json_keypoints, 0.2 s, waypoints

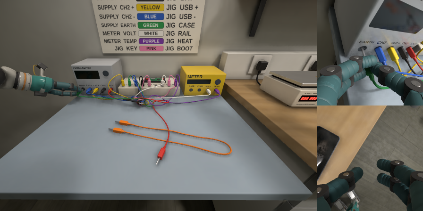R 451 -420 230, 14 -31 -94, -51 -84 20, 19, tips 0 -19 146, 12 18 147, -12 17 147. L 506 569 40, 83 -22 -50, 1 -91 42, 0, tips 0 8 145, 12 1 143, -12 -12 147. Base. Head 24 31. Camera 190 37 268, 78 35 -52, 41 -91 0
{"right": {"points": [434.1, -382.6, 343.2, 460.6, -403.6, 226.4, 440.8, -436.4, 234.3], "thumb": [0.0, -18.8, 145.6], "index": [11.5, 17.5, 146.9], "middle": [-11.5, 17.4, 146.8]}, "left": {"points": [405.7, 595.7, 100.6, 506.0, 559.8, 44.5, 505.8, 577.9, 36.1], "thumb": [0.0, 8.5, 144.5], "index": [11.5, 1.0, 142.7], "middle": [-11.5, -12.0, 146.5]}, "base": [0.0, 0.0, 0.000], "head": [0.418, 0.542]}

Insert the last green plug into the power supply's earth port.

{"right": {"points": [434.0, -382.6, 343.2, 460.7, -403.5, 226.4, 440.7, -436.5, 234.4], "thumb": [0.0, -18.3, 145.2], "index": [11.5, 17.3, 146.3], "middle": [-11.5, 17.3, 146.9]}, "left": {"points": [410.3, 597.7, 100.7, 510.6, 561.8, 44.5, 510.4, 579.9, 36.1], "thumb": [0.0, -1.7, 139.6], "index": [11.5, 3.0, 141.7], "middle": [-11.5, 4.9, 138.7]}, "base": [0.2, 0.1, 0.000], "head": [0.415, 0.544]}
